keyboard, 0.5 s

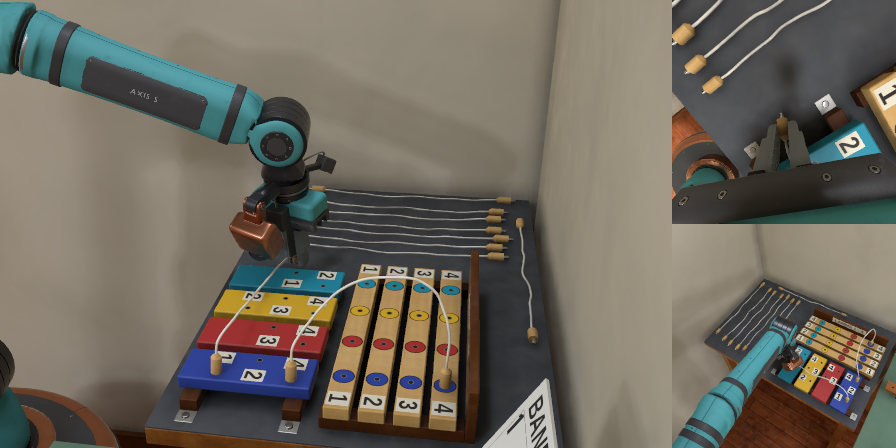R -64 605 1143, 8 99 14, 86 0 -51, 13. Base. Camera 642, 0 43 90, 100 0 0

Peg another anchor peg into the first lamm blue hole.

> r17 x13
